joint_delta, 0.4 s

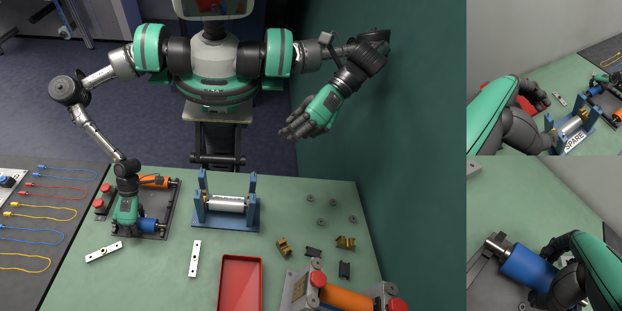R joints 60 66 -87 115 30 -55 71, 459 -239 39, 0 -1 -100, 100 -3 0, 43, tips 15 14 124, 24 72 126, 7 72 126, -10 40 66, -21 39 60. L joints 60 103 -32 128 132 -61 25, 332 217 424, -16 -55 -82, -95 30 -1, 38, tips 15 -21 124, 24 -73 125, 6 -73 125, -10 -41 66, -22 -39 59. Torso joints 360. Base. Camera 775 98 849, -62 -3 -78, -6 100 1

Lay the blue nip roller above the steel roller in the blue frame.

R500500499500501500500482t503537491i498486495m499486494r500500495l501501496 L499499500499499500500501t500500500i500500500r500500500l500500500 B500500500
